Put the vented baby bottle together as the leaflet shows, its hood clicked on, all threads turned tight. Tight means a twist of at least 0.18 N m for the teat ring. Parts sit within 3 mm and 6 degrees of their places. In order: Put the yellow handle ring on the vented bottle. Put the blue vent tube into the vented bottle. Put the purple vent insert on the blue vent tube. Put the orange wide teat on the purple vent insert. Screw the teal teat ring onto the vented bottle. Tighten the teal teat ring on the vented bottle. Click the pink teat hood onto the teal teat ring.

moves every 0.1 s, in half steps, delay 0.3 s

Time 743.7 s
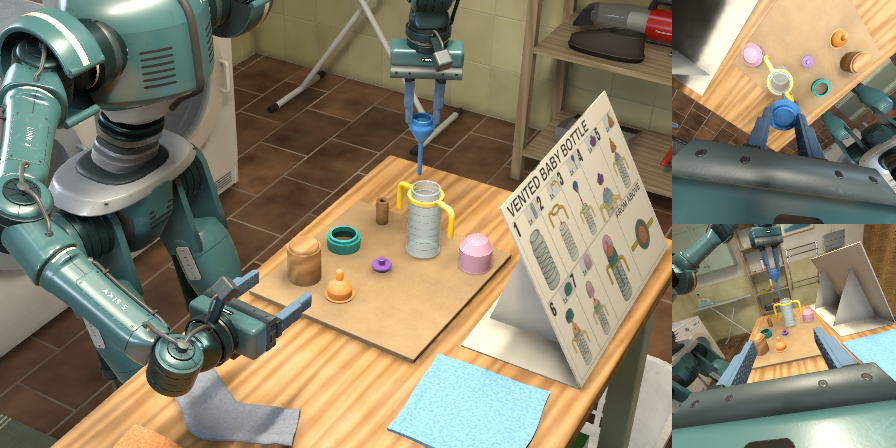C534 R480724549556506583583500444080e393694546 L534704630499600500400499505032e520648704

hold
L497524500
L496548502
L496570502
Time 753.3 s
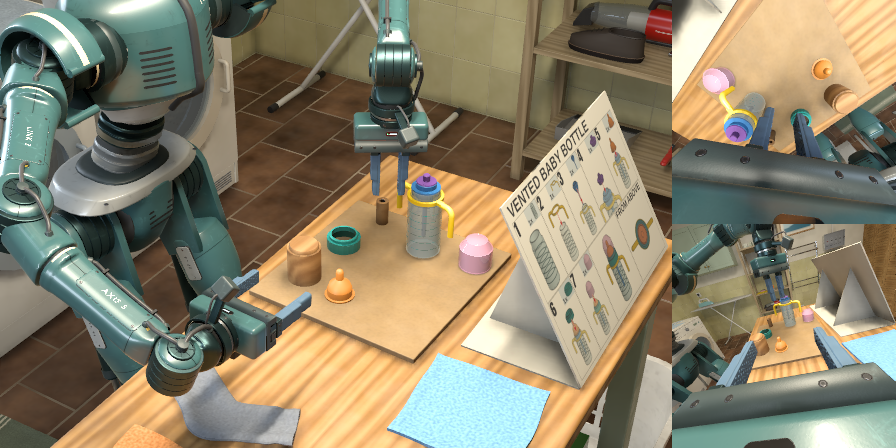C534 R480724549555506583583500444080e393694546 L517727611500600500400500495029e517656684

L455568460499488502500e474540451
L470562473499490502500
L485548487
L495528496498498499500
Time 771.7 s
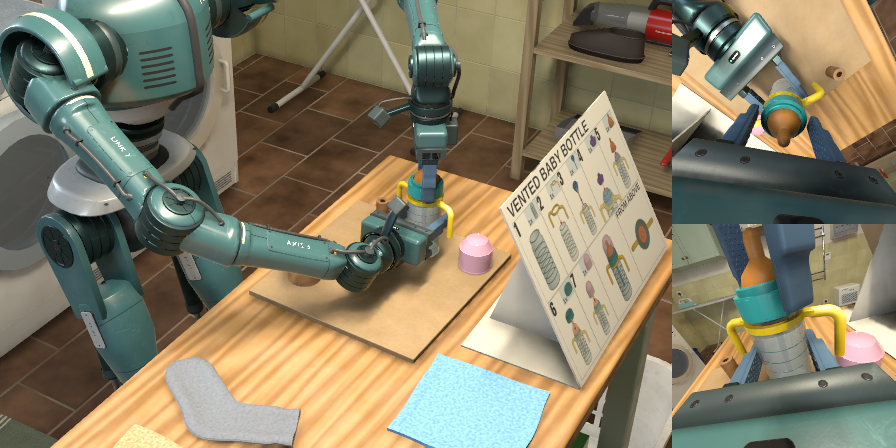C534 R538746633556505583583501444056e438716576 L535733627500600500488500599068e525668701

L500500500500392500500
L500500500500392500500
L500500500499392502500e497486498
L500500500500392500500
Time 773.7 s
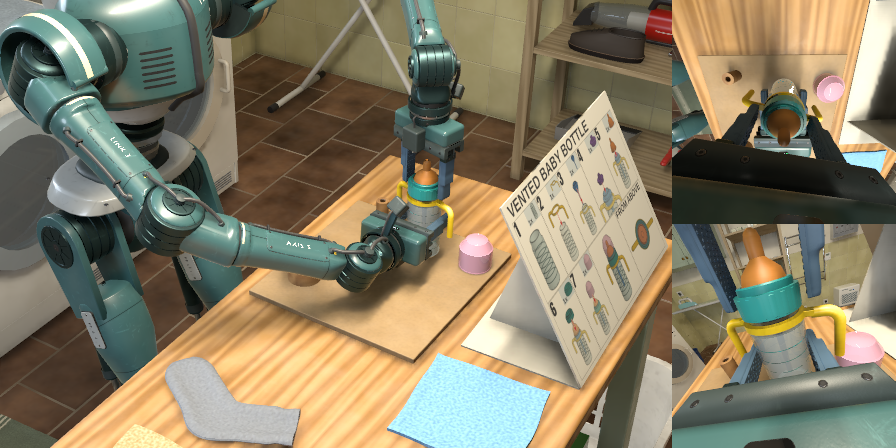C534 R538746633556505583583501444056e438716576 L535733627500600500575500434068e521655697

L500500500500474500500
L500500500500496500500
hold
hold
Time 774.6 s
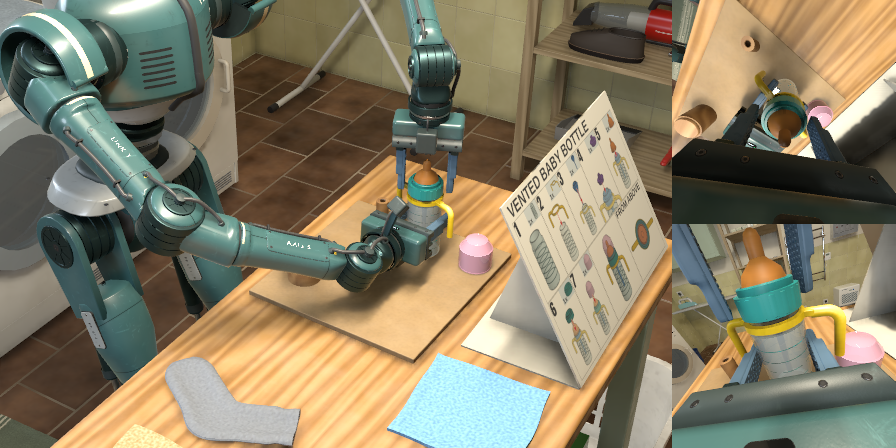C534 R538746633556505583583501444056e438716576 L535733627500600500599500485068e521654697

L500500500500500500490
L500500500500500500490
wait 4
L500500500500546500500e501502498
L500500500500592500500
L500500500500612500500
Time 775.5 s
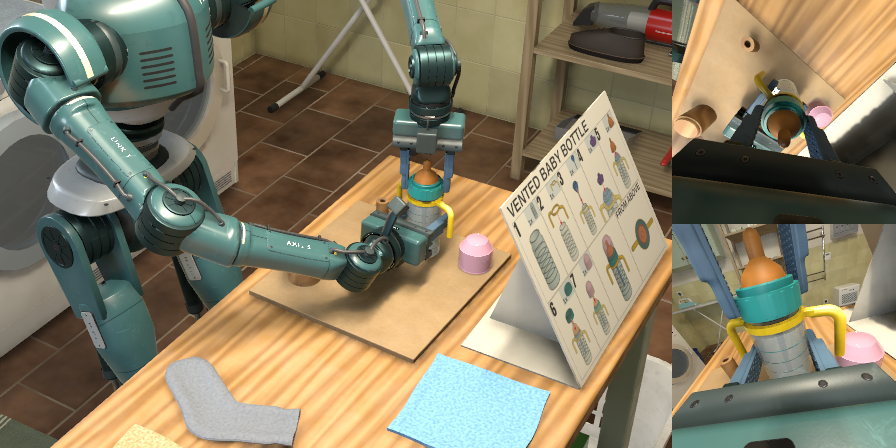C534 R538746633556505583583501444056e438716576 L535733628500600500599500485057e521654697

L500500500500614500500e508518506
L500500500500616500500
L500500500500616500500e505514506
L500500500499614502500
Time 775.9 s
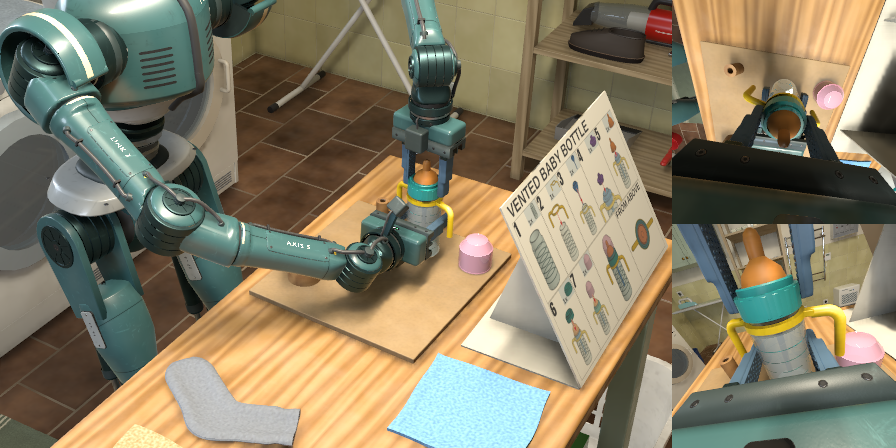C534 R538746633556505583583501444056e438716576 L535733628500600500572500431057e522656698

R501500498500500500500 L500500500499614502500
L500500500498614499500e505512506
L500500500498616499500
L498500499500616500500
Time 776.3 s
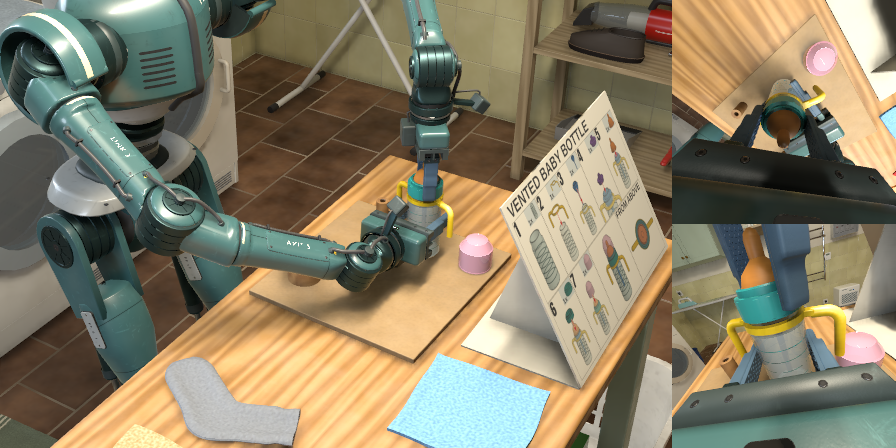C534 R538746633556505583583500444056e438716575 L535733628500600500498500400057e523660699

L500500500500614500500e503512502
L499500502499614502500
L499500502499614502500
L499500502500616500500e503510502
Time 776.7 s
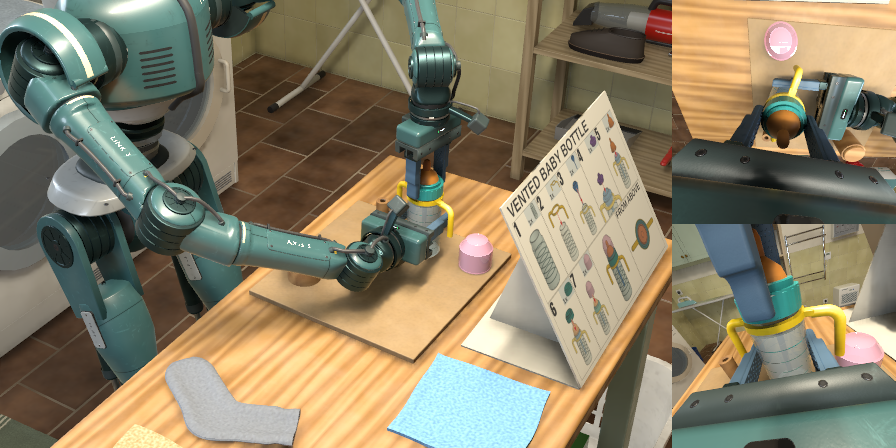C534 R538746633556506583583500444056e438716576 L535733627501600500425501434057e524663700

L500500500500614500500
L500500500500614500500
L500500503500614500500e502506504
L500500503500614500500
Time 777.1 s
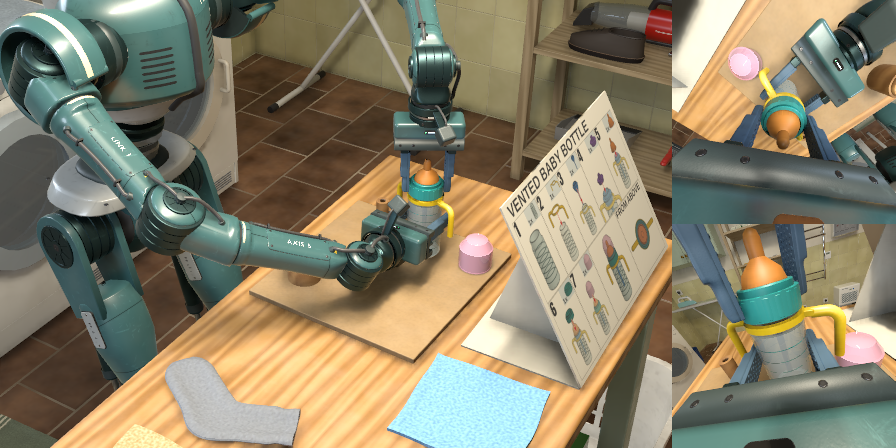C534 R538746633556506583583500444056e438716575 L535734627501600500401501510057e525665701

L502500501500616500500
L502500501500616500500e502510504
L502500501500616500500
L502500501501614498500
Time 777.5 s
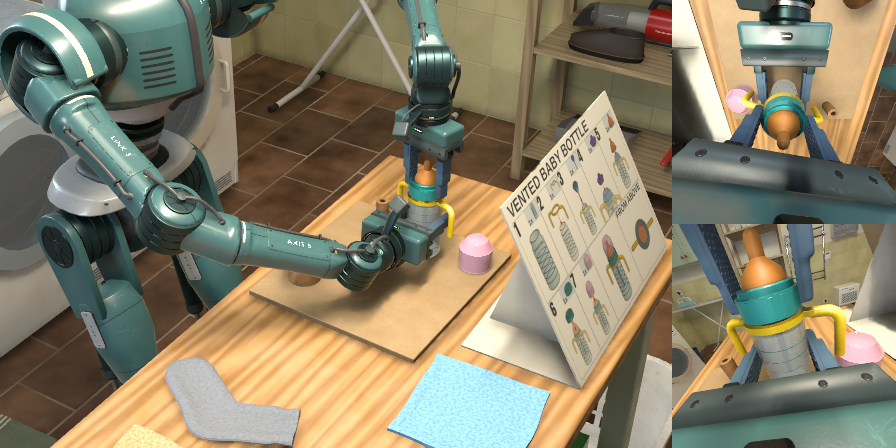C534 R538746633556506583583501444056e438716576 L535734627500600499440501580057e525667701

L502500501501614498500e500506503
L502498501500614500500
L502498501500614500500e500502503
L501500498498616499500
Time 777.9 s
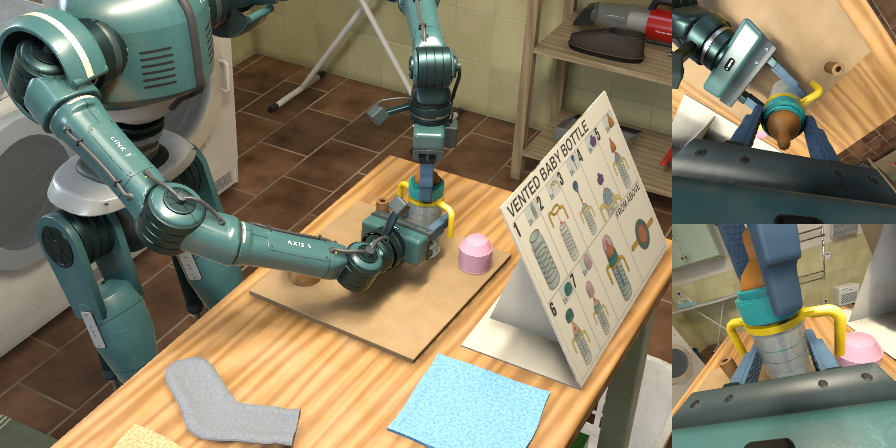C534 R538746632556505583583501444056e438716576 L535734627500600500518500598057e526670702

L500500500498610499500
L500498500500568500500
L501498498500526500500
hold
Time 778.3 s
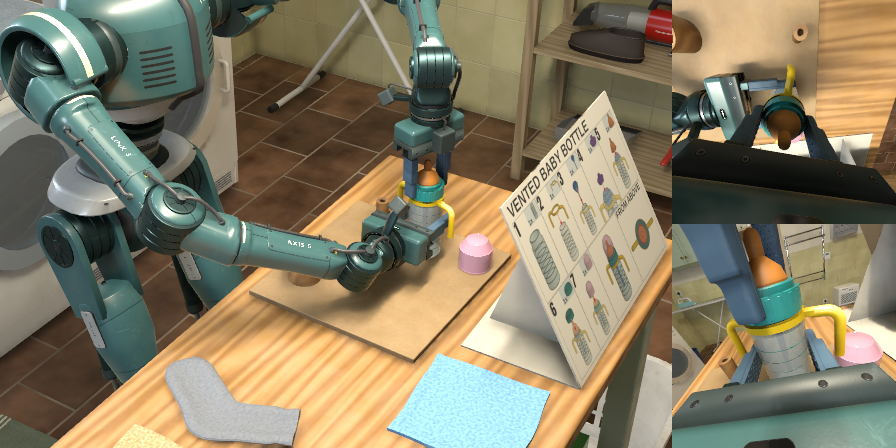C534 R538746632556506583583500444056e438716576 L535734627500600500585500553057e526671702

hold
L500498500498500499511
hold
hold
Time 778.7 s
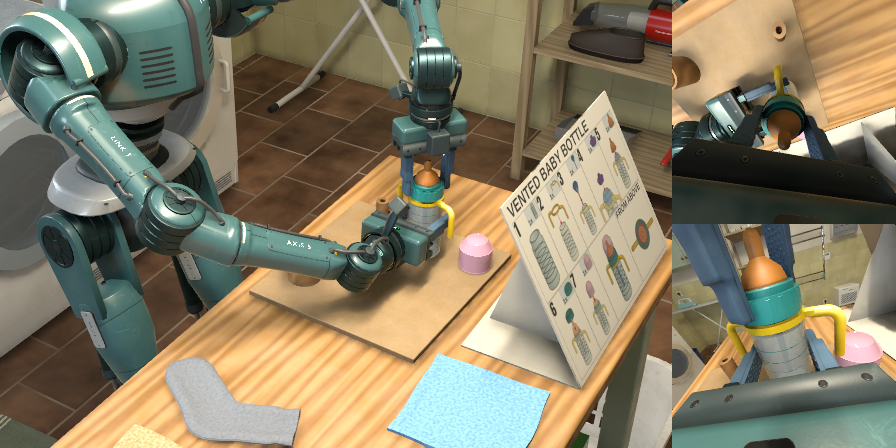C534 R538746632556505583583501444056e438716576 L535734627500600500594500535057e526672702

hold
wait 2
L500502500502454501500e498492496
L500502500502408501500
L500500500500386500500
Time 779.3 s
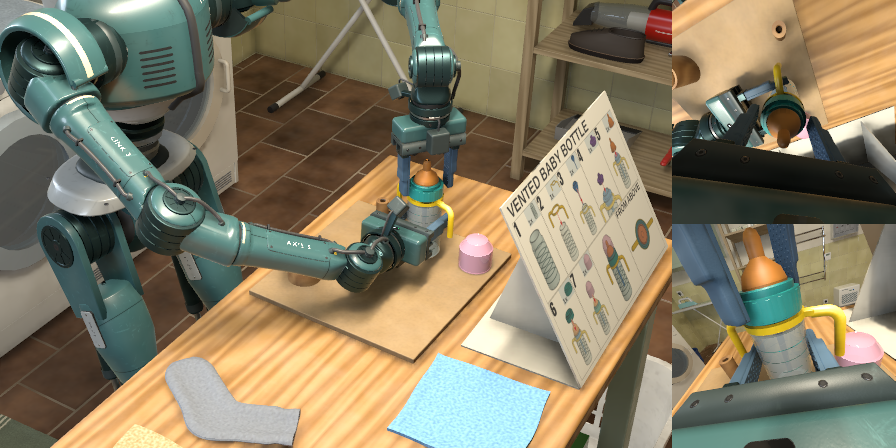C534 R538746632556505583583500444056e438716576 L535734627501600500594500535068e526672702

L500498500500386500500e499490502
L500500500500384500500
L500500500500384500500e498490499
L500502500500386500500
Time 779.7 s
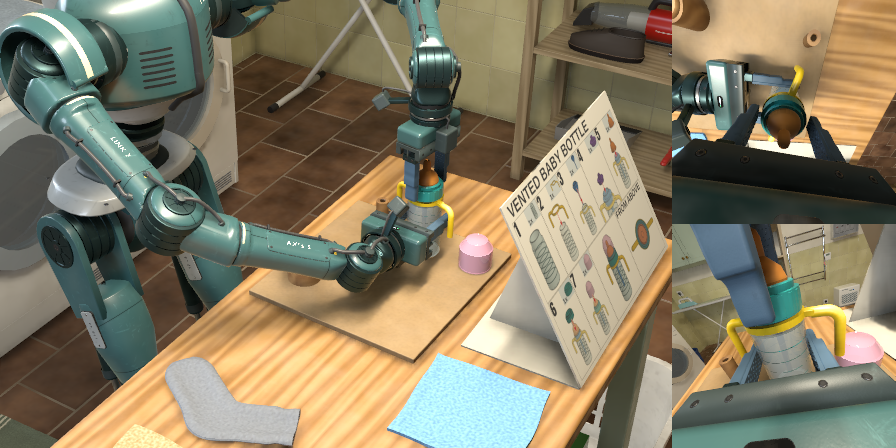C534 R538746632556505583583500444056e438716576 L535734627500600500556500583068e526671702

L500498500500384500500e498490496
L500500500502386501500
L500500500500386500500e497484498
L500500500500386500500
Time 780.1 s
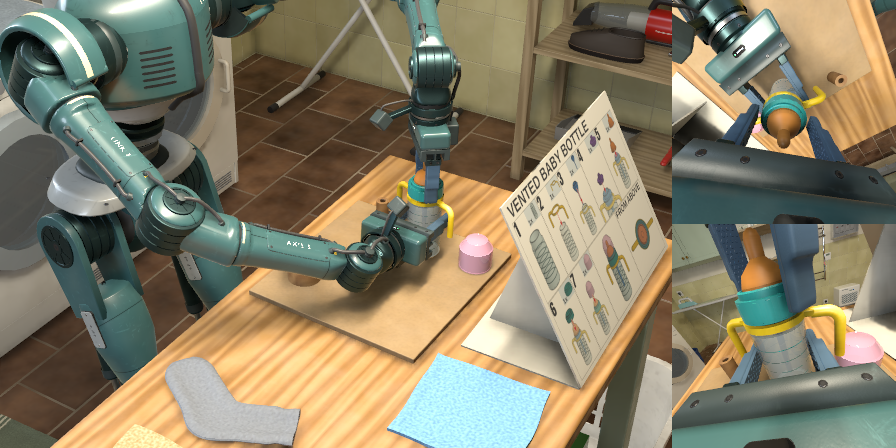C534 R538746632556505583583500444056e438716576 L535734627500600500477500597068e526669702

L500498500500386500500
L500500500499386502500e498490499
L500500500499386502500
L500500500502384501500
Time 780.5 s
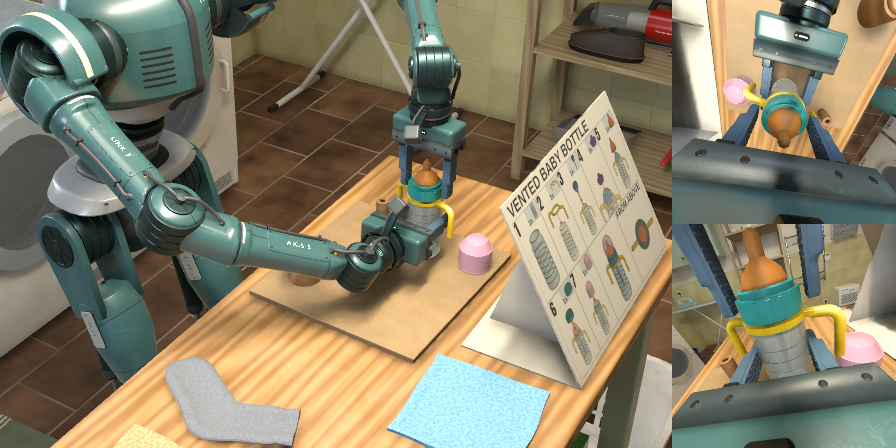C534 R538746632556505583583500444056e438716576 L535734627501600500413501549068e525667701

L499502502502386501500e496488495
L500500500500386500500
L500498500500384500500
L500500500500384500500e495486496
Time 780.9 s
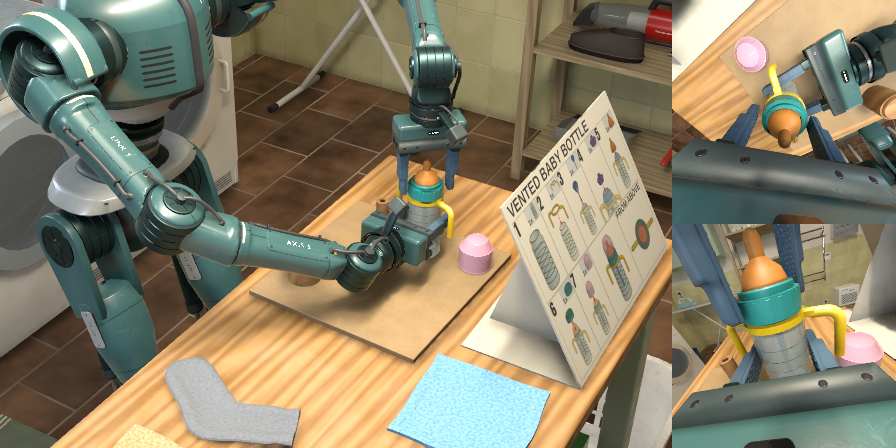C534 R538746632556505583583500444056e438716576 L535734627500600500405500470068e525665701

L500502500500384500500
L500500500500386500500e494480495
L499500502500386503500
L500498500500386500500
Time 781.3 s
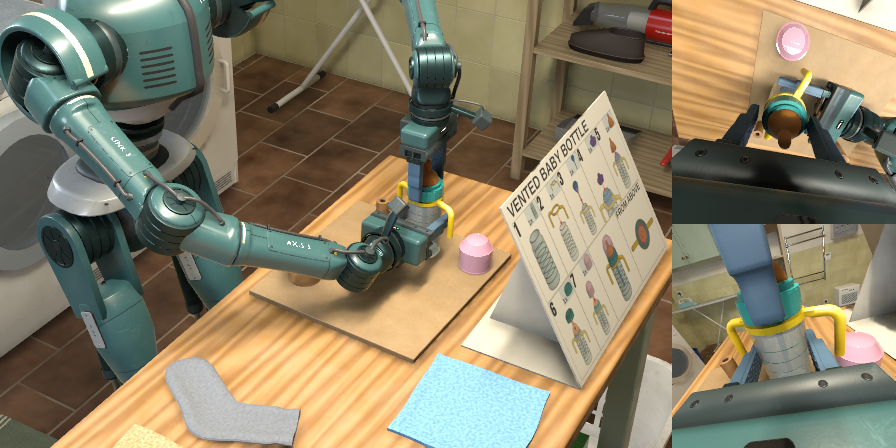C534 R538746632556505583583500444056e438716576 L535734627501600500458500409068e524662700

L500500500500386500500e495486494
L500500500500386500500
L500500500500386500500e492480491
L500500500502386501500
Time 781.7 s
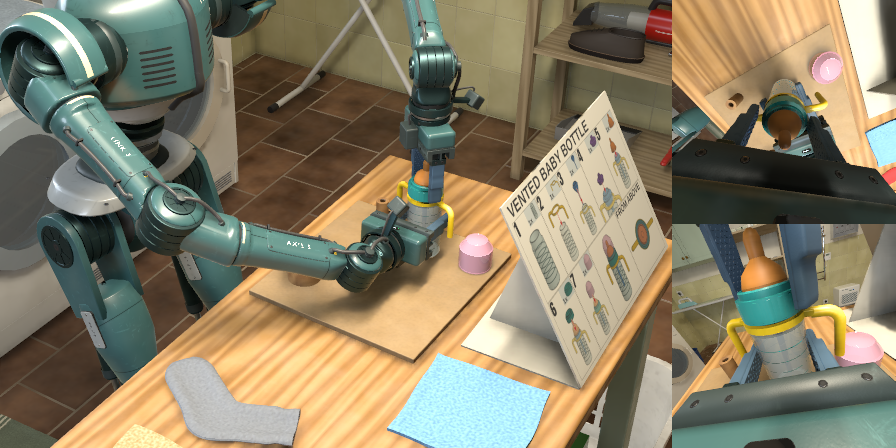C534 R538746632556505583583500444056e438716576 L535734627500600500538500407068e523659699

L498500499500392500500
L500500500500430500500
hold
L500500500500496500500
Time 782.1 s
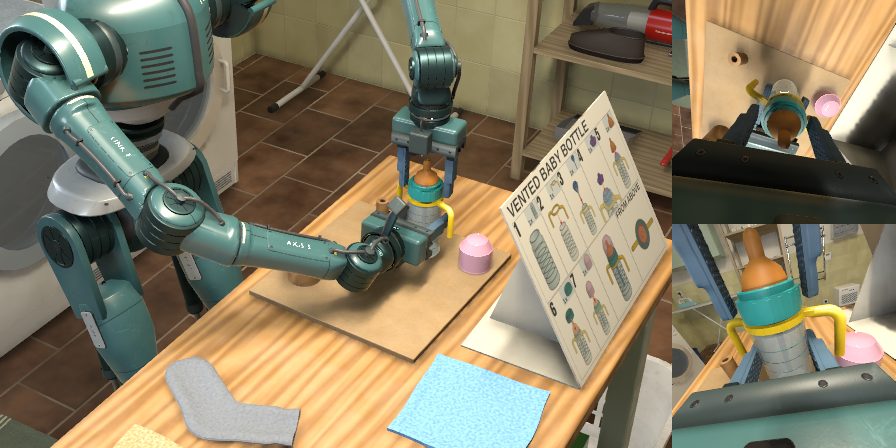C534 R538746632556505583583500444056e438716576 L535734627500600500594500465068e521656697

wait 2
L500500500500500500493
hold
L500500500500500500493
L500500500500500500493
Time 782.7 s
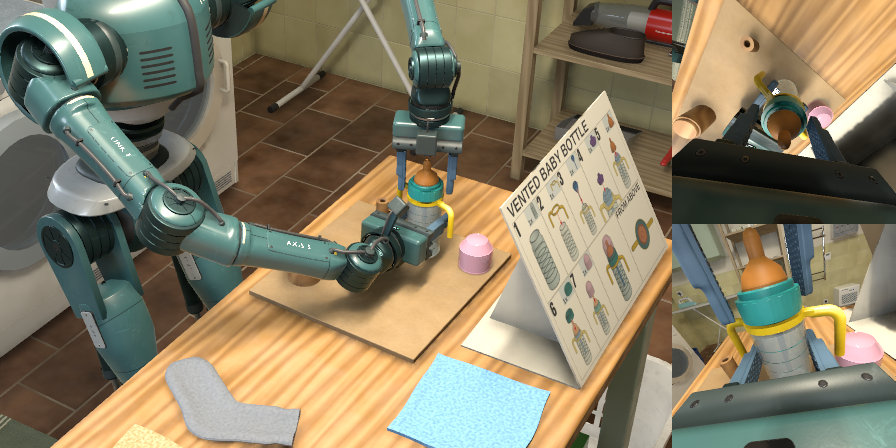C534 R538746632556505583583500444056e438716576 L535734627500600500599500485068e521655697

hold
L500500500500500500493
hold
hold
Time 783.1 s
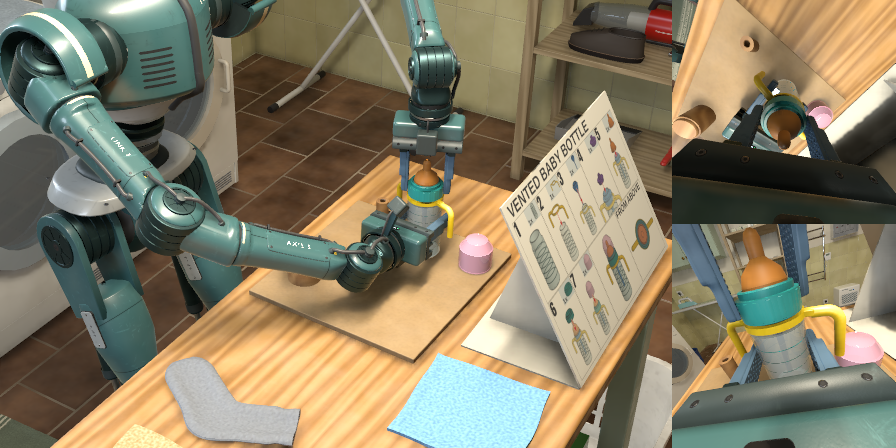C534 R538746632556505583583500444056e438716576 L535734627500600500599500485058e521655697

L500500500500544500500e502502501
L500500500500588500500
L500500500500612500500e507516508
L500500500499612502500
L500500500499612502500e506516505
L500500500500610500500
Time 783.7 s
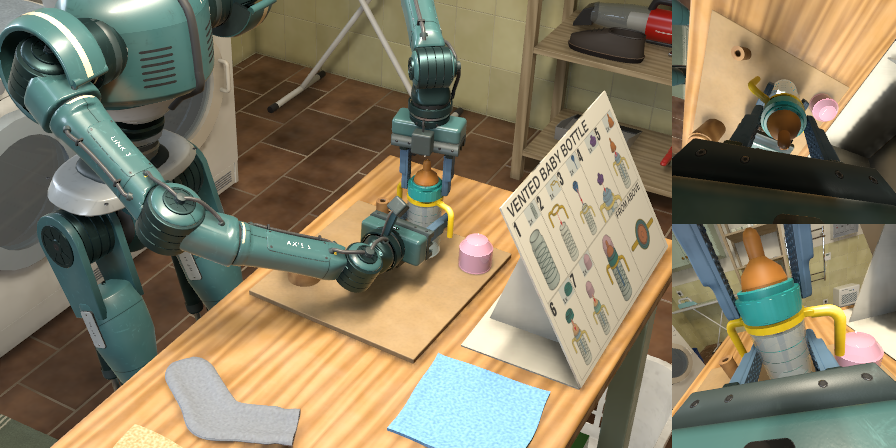C534 R538746632556505583583500444056e438716576 L535734627501600500590500457057e521656697

L500500500498612499500
L500500500500610500500e505514506
L500500500500610500500
L500500500500610500500
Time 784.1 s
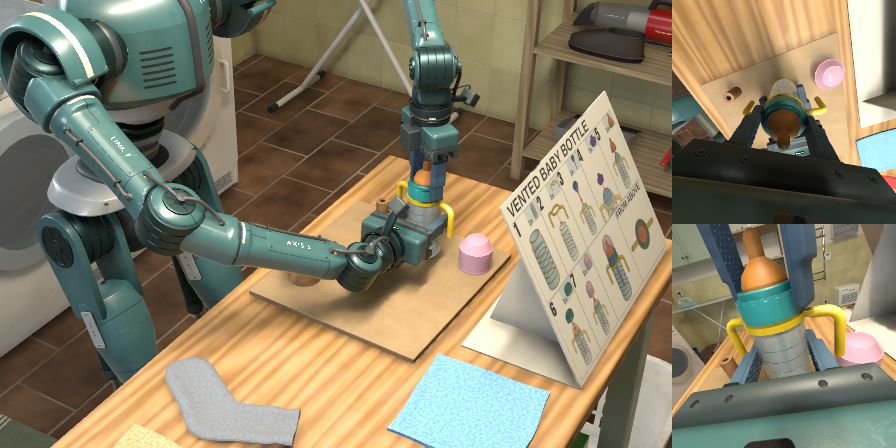C534 R538746632556505583583500444056e438716576 L535734627500600500532500405057e523659699

L499500502499612502500e504512505
L499500502499604502500
L498500499500566500500
L498500499500526500500
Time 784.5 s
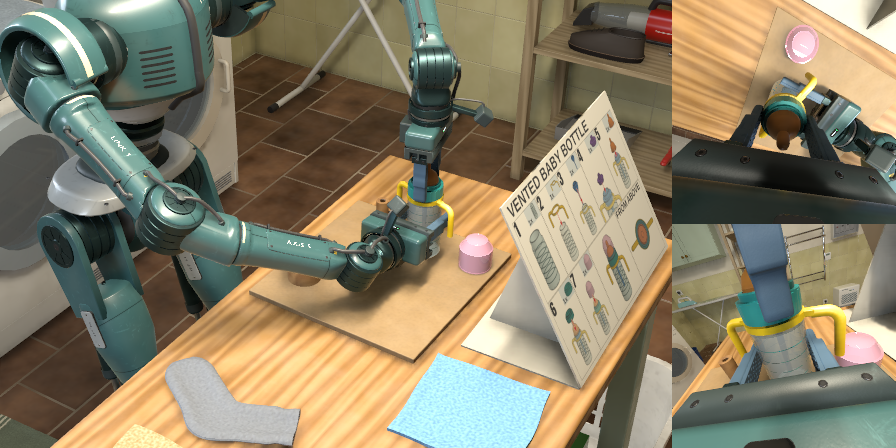C534 R538746633556506583583500444056e438716576 L535734627501600500455501411057e524663700

L499500502500506500504
hold
hold
hold
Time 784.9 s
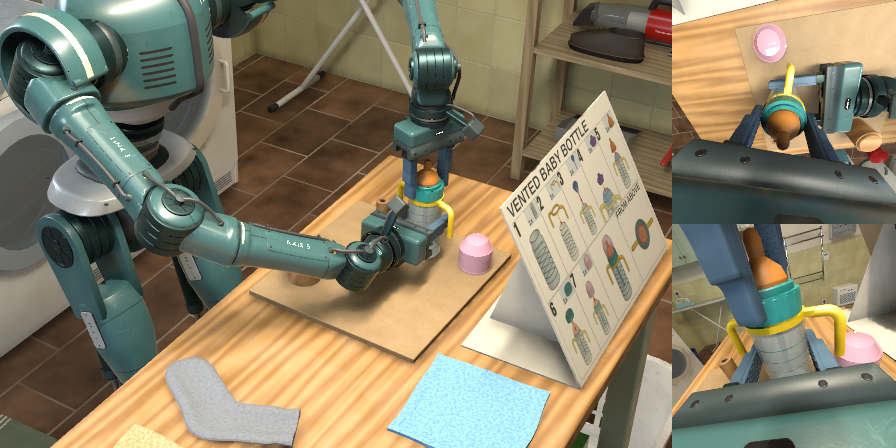C534 R538746632557505582582500443056e438716575 L535734627501600500419501442058e524664700

hold
L499500502499502502515
hold
hold
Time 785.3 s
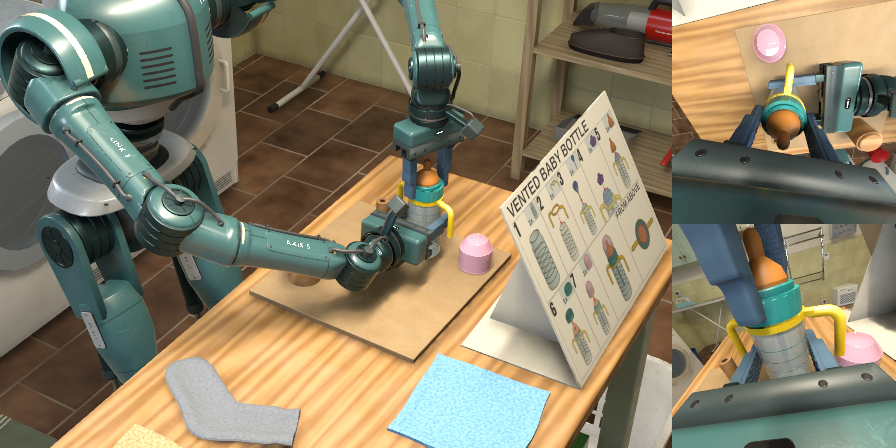C534 R538746632557506582582500443056e438716575 L535734627501600500418501442057e524664700

hold
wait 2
L501482498500494500500
L501462498501488498500
L500446500501478498500
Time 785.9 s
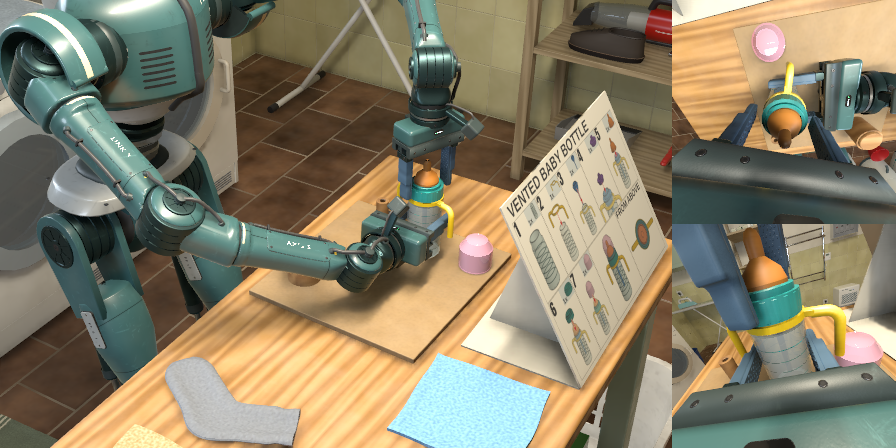C534 R538746632556505583583500444056e438716576 L535734628500600499418500443072e524664701

L502444501500468500500e492466501
L510446497500464500500
L517454490502464501500
L530480483502464501500
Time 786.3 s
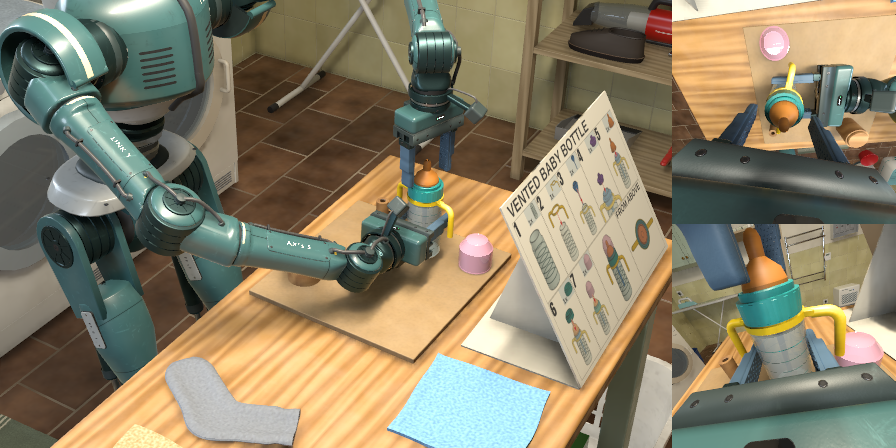C534 R538746632556505583583500444056e438716576 L535726627501600500425500434072e524661701

L541506478500464500500
L544528478500464500500
L543536479500464500500
L539542481500464500500
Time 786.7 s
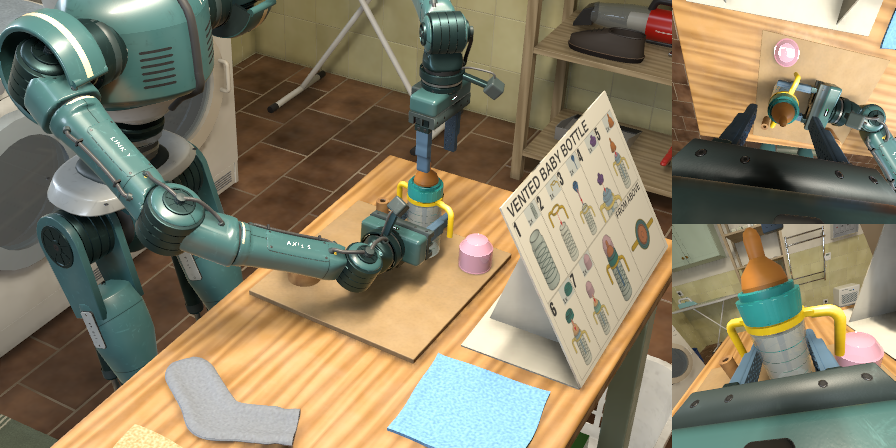C534 R538746632556505583583500444056e438716576 L540719625500600500445500416072e522657698

L535544483500464500500
L532548484498464499500e494524468
L529548484500464497500e492526467
L527550487501464498500
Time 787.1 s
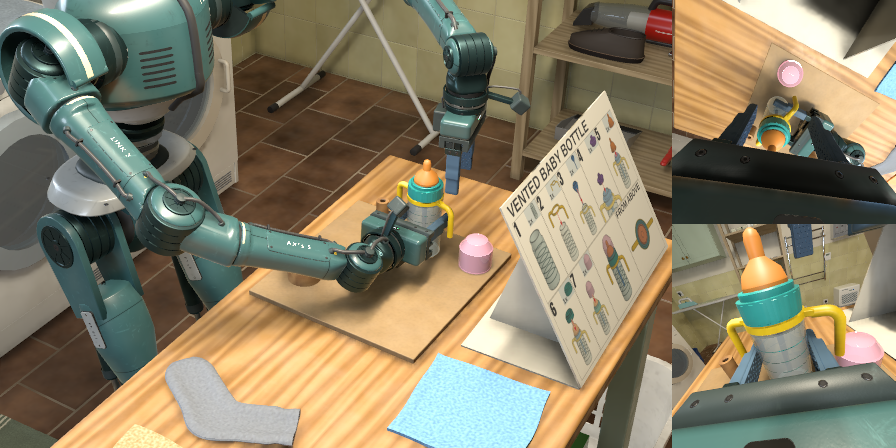C534 R538746632556505583583501444056e438716576 L548726621500600500469500405072e521663691

L523554489500464500500
L519554491500464500500
L513550492498468499500
L508544496500474497500
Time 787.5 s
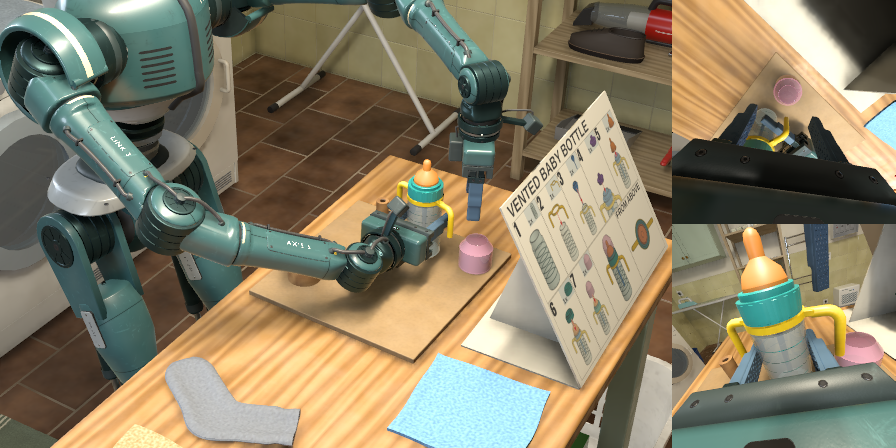C534 R538746632556505583583500444056e438716576 L554737618500600500495500400072e520669684

L504532498501480498500
L501516498500488500500
hold
L500500500
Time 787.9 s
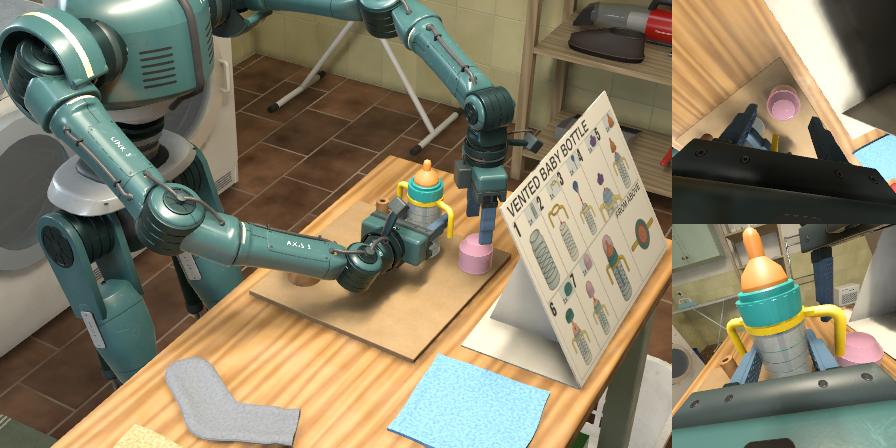C534 R538746632556505583583501444056e438716576 L557746617500600500516500401072e519677680

hold
L500502500
L500518500
L499534502
L499548502
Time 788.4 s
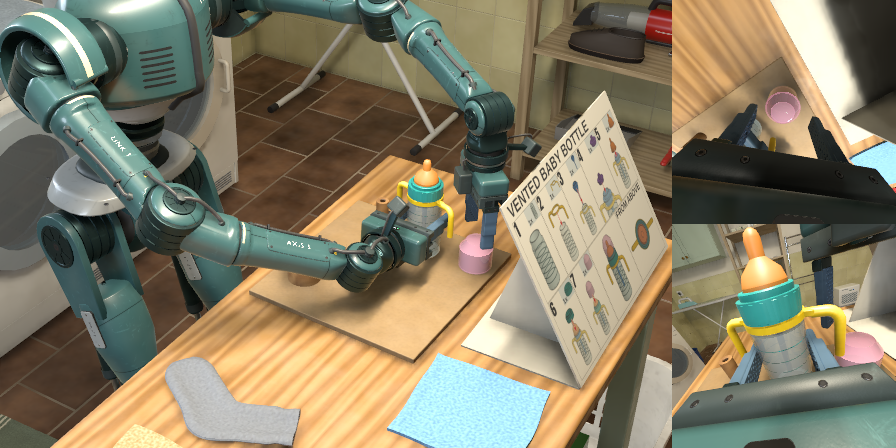C534 R538746632556505583583500444056e438716576 L557748616500600500520500402072e518678679

L500552500
L500548500
L498536499500502500500
L500518500
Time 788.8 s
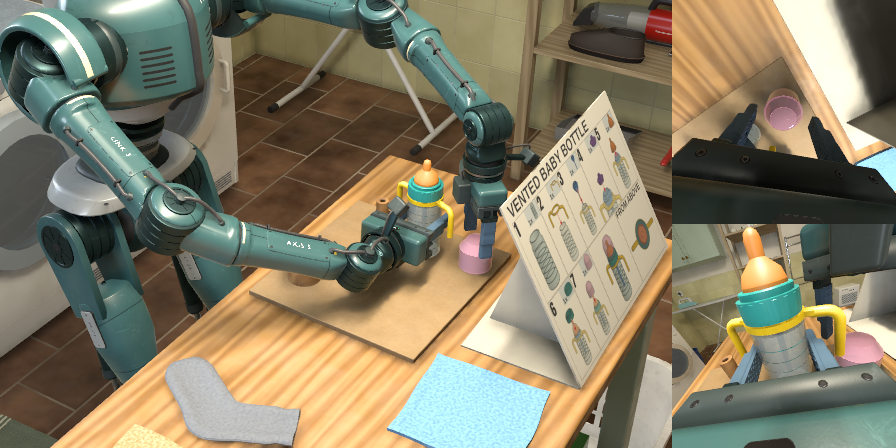C534 R538746632556505583583500444056e438716576 L557754617500600500520500402072e518682679

hold
L500500500
hold
L500500500500500500460
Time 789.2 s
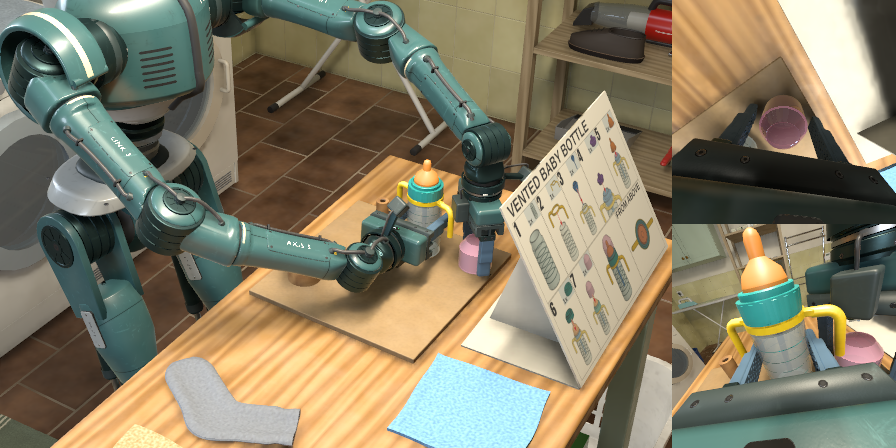C534 R538746632556505583583500444056e438716576 L557762616500600500519500402072e517687677

L502500501500500500460
L500500500500500500460
L499500502500500500460
L500500500500500500490
L502500501500500500490
